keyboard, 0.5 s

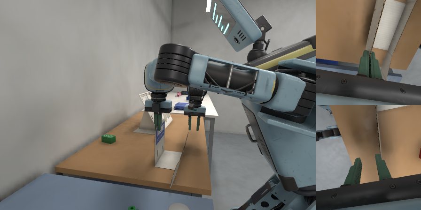R 203 295 971, 0 100 -1, -98 0 21, 31. L 6 239 785, 0 100 0, 96 0 -27, 1. Base. Camera 407, 0 17 99, 100 -2 0

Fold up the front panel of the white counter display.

R> a5 r3 w47 e54 z5 L> x1
